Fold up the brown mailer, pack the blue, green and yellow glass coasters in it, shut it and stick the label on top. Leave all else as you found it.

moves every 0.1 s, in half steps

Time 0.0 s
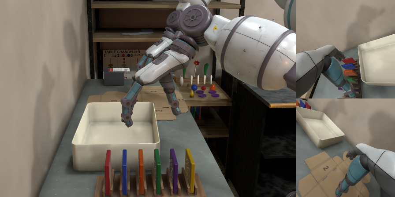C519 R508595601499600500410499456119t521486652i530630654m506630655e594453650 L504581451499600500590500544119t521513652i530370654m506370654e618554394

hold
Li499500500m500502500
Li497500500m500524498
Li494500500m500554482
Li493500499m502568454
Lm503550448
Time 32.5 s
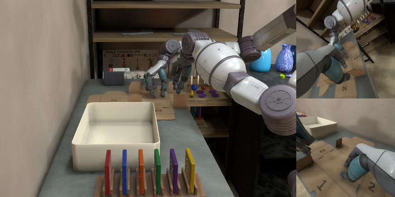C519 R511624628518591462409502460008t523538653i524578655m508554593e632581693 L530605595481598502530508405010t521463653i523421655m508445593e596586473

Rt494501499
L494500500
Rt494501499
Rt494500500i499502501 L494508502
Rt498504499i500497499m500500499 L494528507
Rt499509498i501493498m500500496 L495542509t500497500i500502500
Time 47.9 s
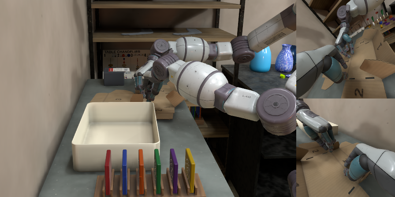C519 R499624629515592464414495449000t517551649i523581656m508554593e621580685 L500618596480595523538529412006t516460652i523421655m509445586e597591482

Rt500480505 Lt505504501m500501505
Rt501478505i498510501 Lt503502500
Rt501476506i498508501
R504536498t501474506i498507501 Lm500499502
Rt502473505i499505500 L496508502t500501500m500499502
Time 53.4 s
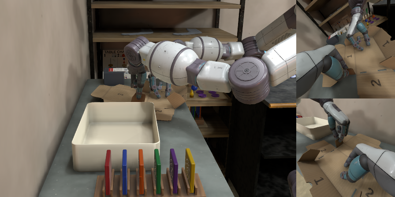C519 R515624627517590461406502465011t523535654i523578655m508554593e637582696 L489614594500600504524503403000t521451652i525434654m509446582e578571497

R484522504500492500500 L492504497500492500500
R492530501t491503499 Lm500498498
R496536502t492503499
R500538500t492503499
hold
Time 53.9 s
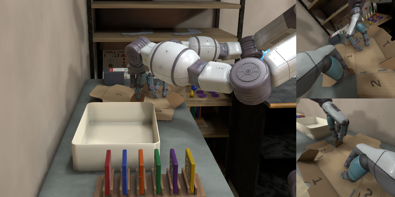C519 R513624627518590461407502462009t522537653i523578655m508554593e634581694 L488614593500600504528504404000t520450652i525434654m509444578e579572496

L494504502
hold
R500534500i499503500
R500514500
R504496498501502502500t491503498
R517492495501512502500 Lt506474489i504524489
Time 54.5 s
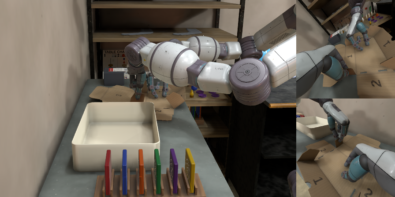C519 R514623627518590462407503463008t518539653i523581655m508554593e635581695 L488614593500600504528504404000t520450652i525434654m509444578e579572496

R533498491499522503500t496501499i500499500
R529518490498518501500t501500500i500498500
R514534497t505498501 L504500500
R503536497500500500500t506496502 L505502502500506506500
Rt507494503i500499500 L508502503499512513500
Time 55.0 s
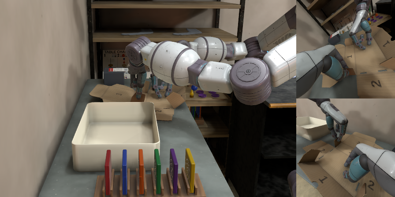C519 R518624627512591460404501474004t517543651i523579655m508554593e642582698 L489613594498600504526504404000t522450652i527434654m509444578e579572496

Rt506493503 L512502502500516515500
Rt506493503 L513502501502516514500
Rt506492503 L522504500503510514500e515516468
Rt505491503 L530506499506504510500
L533508497509502507500
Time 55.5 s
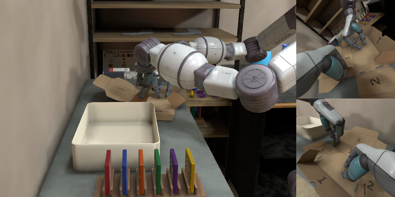C519 R518624627512591460404501473005t524540653i524576655m508554593e641582698 L493613594484598506515509402000t522450652i526434654m509444578e583576488

Rt501492502 L534512499512502502500
Rt499493501i499504500 L535516501513502499500
Rt498493501 L535522501514502497500t507476490i504526487
Ri499505501 L534526499512504493500
Rt497493501i499505501 L532532498513504488500
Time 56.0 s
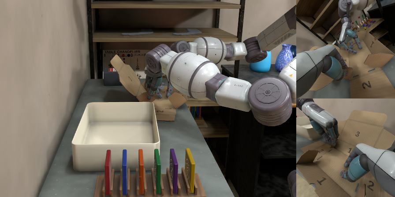C519 R518624626513591460404502473007t525538653i524576654m508554593e641583698 L502614593482597518514520403000t519448651i525432655m509444578e591583481

R502530495t496493502i499505502 L525538498512502487500
Ri499506502 L520542501508502488500
Rt495492502 L512542502505502491500
Rt494492501i499507501 L502536504
L495526504
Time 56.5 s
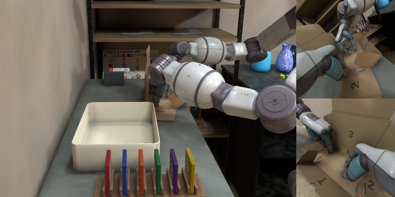C519 R518624626512591460404501474006t525539653i524577654m508554593e642583698 L508621593488596525514526405000t521448651i524431655m509444578e596588480

Rt493491501i499507501 L494522502
Rt493490501
Rt493490501i499506502
R501528497499500498500t492490501i499506502
R501506497496506500500 L494524500
R502478499492512501500e517496515 L494528500t507478491
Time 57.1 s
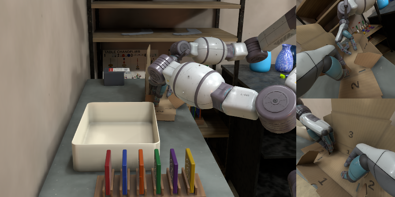C519 R519624626512590458403501476010t521537653i523581656m508554593e643583698 L507621593488596525514526405000t522447651i524431655m509444578e596588480

R499442503488518503500 Lt503477490
R499412507486524503500t502502500i501497499
R508414520484528502500t505507500i501495499
R516428539482528503500t505507499
R527452565482528503500t503505499
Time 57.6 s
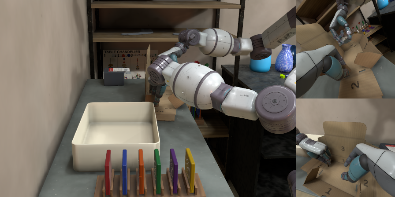C519 R521603630497584446400496498011t520535654i524579655m508554593e652580706 L507621593489596525514527405000t522447651i524430655m509444578e596589480

R534476583484528502500
R537496591484528502500
R531510587484528502500
R516544571484528502500
R502576553484526504500
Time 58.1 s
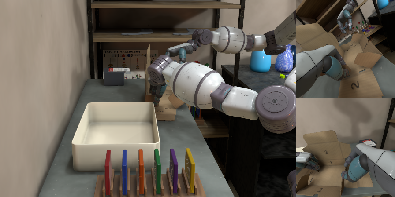C519 R529601651479574437404494526008t521538653i524579655m508554593e674576714 L507621593488596525514526405000t522447651i524430655m509444578e596588480

R494582537488522503500
R491566525490518502500
R493542514 L496526500
hold
R496506502500502500500
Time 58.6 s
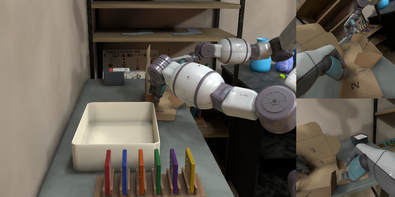C519 R528614657469569434408495538008t521538653i524579655m508554593e680583709 L507621593488596525514526405000t522447651i524430655m509444578e596589480

hold
hold
hold
hold
R494506500
R492506501
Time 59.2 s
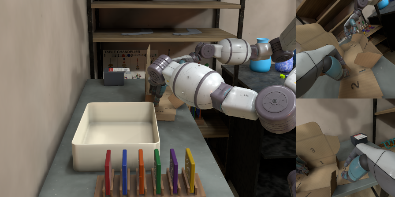C519 R527614657469569435408495539008t521538653i524579655m508554593e681584709 L507621593488596525514526405000t522447651i524430655m509444578e596589480

hold
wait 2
Rt500497501i499504500m500500501
Rt500479503i499526499m499505512
Rt498452499i498555491m497534541
Rt499432485i504569480m497573543
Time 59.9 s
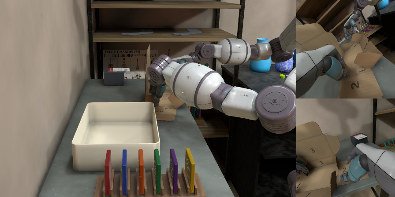C519 R527614657469569435408495539043t521519656i522603655m507560608e680584709 L507621593489596525514527405000t522447651i524430655m509444578e596589480

Rt499441479i505551480m498594526
Rt499464481i506526486
Rt501482485i505513490
Rm501516493
hold
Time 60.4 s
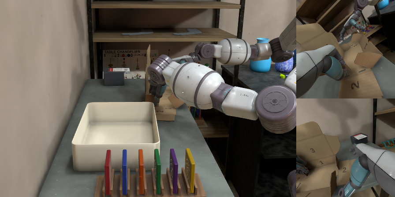C519 R527614657469569435408495539119t520456631i530658632m506655634e680584709 L507621593489596525514527405000t522447651i524430655m509444578e596589480

Ri500502499m500506497
R497514493497502499500t501508508i500497503m500497504
R497536477493506503500t500512511i500493507m500492508
R494548459491506504500i500490509m500489510
R488540449t500509506i500489510m500489510
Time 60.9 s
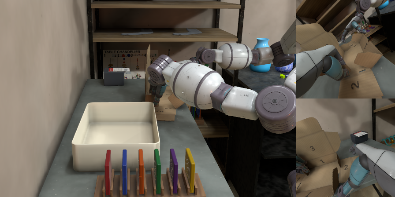C519 R527620652466566433409495541119t521465640i530654636m506653639e682590703 L507621593489596525514527405000t522447651i524430655m509444578e596589480

R476522452499496498500t501502501i500499500m500500499
R465508467501488497500t501508504i500497501m500499499
R459500478500478496500t502510505i500496501m500499499
R455500480498472494500t502516508i499491504m500495502
R456502481496472495500t502510504i500496502m500497501
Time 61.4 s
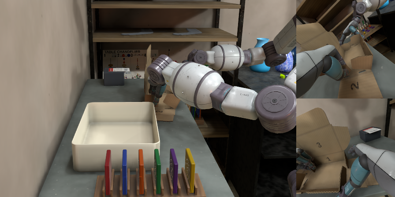C519 R519621643478566428404498527119t519473644i530645641m506648641e668588704 L507621593488596525514526405000t521447651i524430655m509444578e596588480

R463506478496470495500t502492496i500505499m500503500
R472508479497474497500t502491495i500505499m500501502
R482508483497484499500i500500502m500497504
R492506490500492500500i501493506m500491507
Ri501490508m500489508
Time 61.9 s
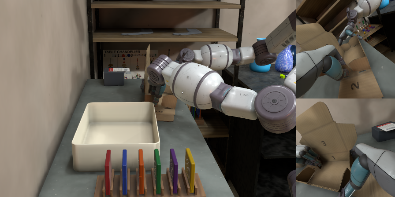C519 R515622639495563423400500507119t520466640i529646643m506645646e656587701 L507621593488596525514526405000t521447651i524430655m509444578e596588480

Ri501488508m500489507
Ri501487507m500488506
Ri501496502m500489504
Ri501497501m500494501
R500508494t501507504i501493503m500501499
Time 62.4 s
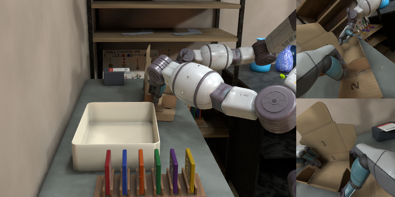C519 R515622639494563423400500507119t520466640i528638649m506630654e656587701 L507621593488596525514526405000t521447651i524430655m509444578e596588480

R499512498502500499500t501514507i501487504m500499499
R500514500502502499500t501520509i501482506m500495501
R499512498t500516506m500493501
Rt499515505i499483506m500489503
Rt499516504i499481506m499488502
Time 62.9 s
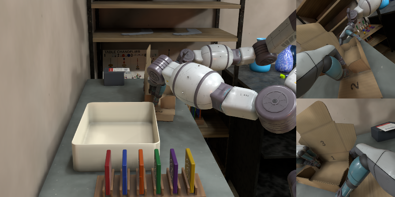C519 R515623640493564423400500508119t522478646i530633651m507628654e656587701 L507621593488596525514527405000t521447651i524430655m509444578e596588480

Ri499479507
Rt498514504i499478507 Lt502488495i503517494
L501522502t500499500i500502500
L501520502t500501500i500499500
Rm500491501
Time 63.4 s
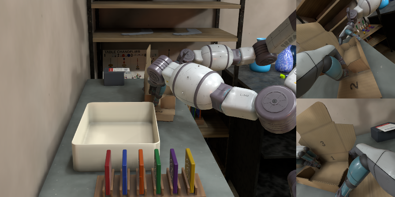C519 R515622640493563423400499508119t522476647i530638650m506627655e657587701 L507622593489596525514526405000t521448651i524428656m509444578e596589480

Rt497515503 Lt500501500i500500499
Lt500501500
Lt500504500i499497499
Lt500512501i499492499m500500503
Rt497513503i499474508 L500498500t501516501i499490499m500501509
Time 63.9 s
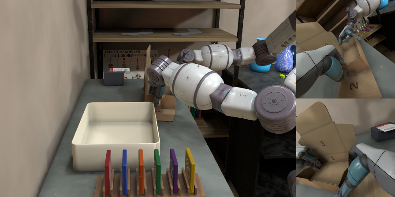C519 R515622640493564423400499509119t522477647i530638650m507627655e657587701 L507622593489596525514526404000t521453651i524425654m509444578e596589480

L503472501t500511501i499494500m500502515
L506442500t501505501m500501509
L516422498t500501501i500501501m500501506
Rt496512503m500490501 L518426497499494498500t500505501i499496500m500500503
L510444494499480492500t500509500i499493500
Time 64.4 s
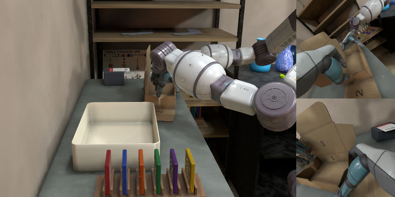C519 R514622639493564423400499509119t522476647i530637651m507627655e657587701 L510606593489596524516526405012t521465653i523418655m509446591e594585476

L507466486501470487500t500510500i499491500
L509484475501468487500
L513498464499466487500
R499512498502498499500 L515506457499466487500e529508460
R497512497501494497500 L515510453499468487500
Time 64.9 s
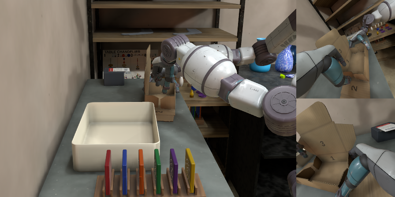C519 R514623640493564423400499508119t522476646i530637651m507626655e656587701 L514601585494598521547522414026t521474653i522410655m509446593e598586469

R493512499501492497500i498474508 L516512450499468487500
R488514498501490497500 L517514452499466487500
R487514501501488497500 L518512454499466487500
R489512500501486497500 L515512453499466487500
R489512500501488497500 L515514453499468487500
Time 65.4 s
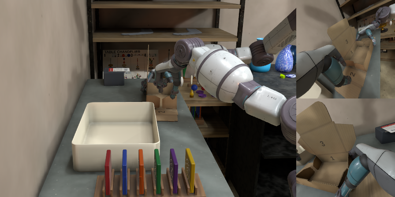C519 R512622639500564423400499500119t522475646i530636651m507625656e651587698 L519604571499598520573515434026t521475653i522409655m509446593e608589460

R491512499 L515512453499468487500
R497512499501496497500 L517510452499468487500
L515512453497466488500
L514516455497466486500
L511522459498468486500
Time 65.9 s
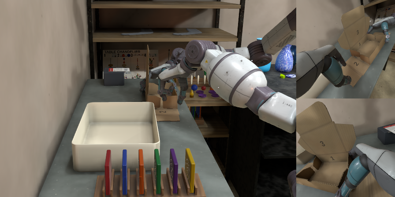C519 R511622639502564423400499497119t522474646i530636651m507625656e649587697 L524607558504598520592505460026t521475653i522409655m509446593e616593454

L509530464499468487500
L505538470497466488500
Ri498473507 L501544476497466488500
L499552483497472488500
L500558489499480492500
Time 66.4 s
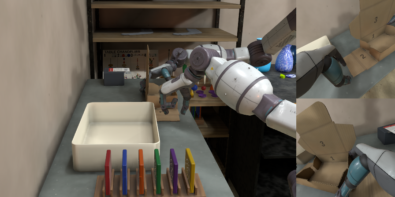C519 R511622639502564423400499497119t522474646i530636651m507625656e649587697 L526617550509597522599493489026t521475653i522409655m509446593e622598456

L500554494498488496500
Rm500493500 L499540498
L498522501
hold
L502518499i499497500
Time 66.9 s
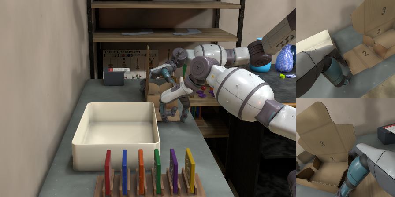C519 R511622639502564423400499497119t522474646i530636651m507624656e649587697 L525624550508597522600493495025t521475653i522411654m509446593e625600457

hold
hold
L500514506i499496501
L499512513500500494500
L499510520
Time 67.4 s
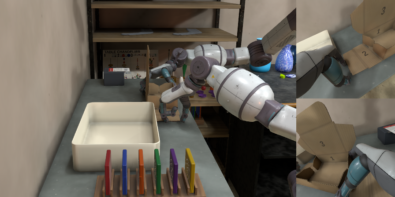C519 R511622639502564423400499497119t522474646i530636651m508624656e649587697 L525624550508597522600493495026t521475653i522411654m509446593e625601458

L500510522i499495501
Ri498471508 L501502517
L500492515i499495501
L498482516i499496501
L497472519502504499500
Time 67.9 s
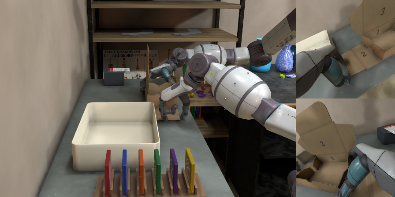C519 R511622640502564423400499497119t521474646i530634652m507625656e649587697 L526622552509597521600491496027t521475653i522408655m509446593e623601460

L496466523502508504500
L497466529502514506500e479486502
L495470536502516506500i500498500
R503514490 L496476543504516505500i500498500
L497484546503516503500i500498500
